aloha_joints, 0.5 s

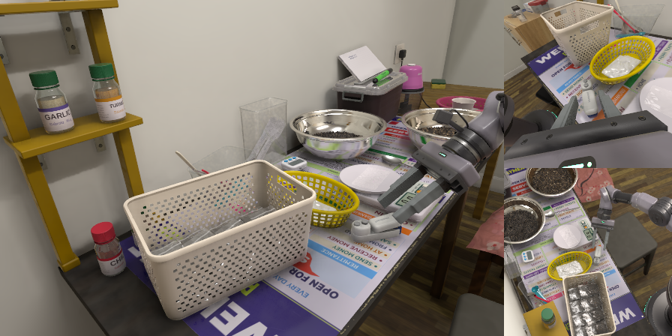R joints 83 71 50 7 109 -167, 267 -500 61, 62 46 -64, 60 -80 0, 46. Torso joints 27. Camera 234 108 433, 44 -79 -44, -89 -46 -6
[1.450, 1.247, 0.879, 0.124, 1.899, -2.923, 0.42, 0.027]

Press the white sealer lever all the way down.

[1.453, 1.246, 0.872, 0.116, 1.911, -2.926, 0.06, 0.027]
